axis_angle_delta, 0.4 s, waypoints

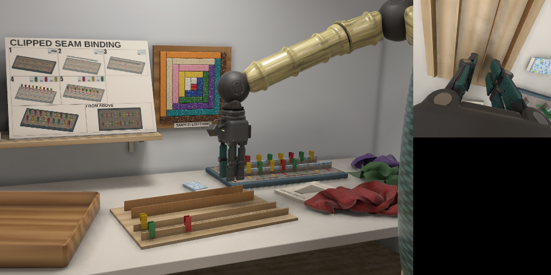R 713 86 880, 0 -1 -100, 100 -5 0, 28. Base. Camera -306 699 1200, 87 -46 -19, -46 -89 2

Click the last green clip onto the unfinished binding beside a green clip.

position: -6.3 13.6 -0.1; rotation: 0.28 -0.02 0.96 1.2
